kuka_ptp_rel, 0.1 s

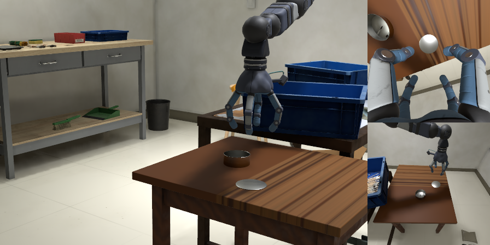R joints -8 58 26 1 -84 -13, 563 73 169, 0 0 -100, 94 34 0, 85, tips 0 -50 147, 50 0 147, 0 50 147, -50 0 146. Torso joints 404. Base. Camera 1733 753 484, -77 -60 -22, -62 79 0

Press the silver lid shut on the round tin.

PTP_REL {A1 -0.01, A2 -0.02, A3 -0.03, A4 -0.02, A5 0.05, A6 0.03}
GRIP(84.2)
SET_torso({t1 -7.6})
